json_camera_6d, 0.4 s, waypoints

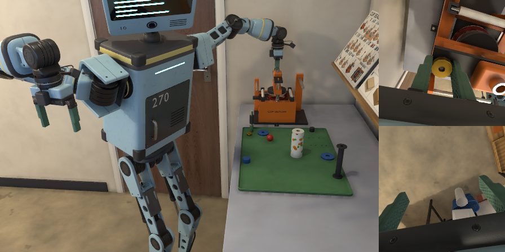R -374 -4 990, 8 90 43, 91 11 -40, 110. L 505 -327 1968, 7 90 42, -14 43 -89, 29. Base. Camera 1627, -7 -90 -43
{"right": {"position": [-0.374, -0.004, 0.990], "rotation": [0.410, -0.421, 0.809, 0.909, 0.115, -0.401], "gripper": 0.110}, "left": {"position": [0.505, -0.327, 1.968], "rotation": [0.988, 0.002, -0.156, -0.142, 0.429, -0.892], "gripper": 0.029}, "base": [0.000, 0.000, 0.000]}

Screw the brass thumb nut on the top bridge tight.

{"right": {"position": [-0.375, -0.004, 0.990], "rotation": [0.410, -0.419, 0.810, 0.909, 0.114, -0.401], "gripper": 0.110}, "left": {"position": [0.506, -0.327, 1.968], "rotation": [0.471, 0.350, -0.810, -0.879, 0.255, -0.402], "gripper": 0.017}, "base": [0.000, 0.000, 0.000]}
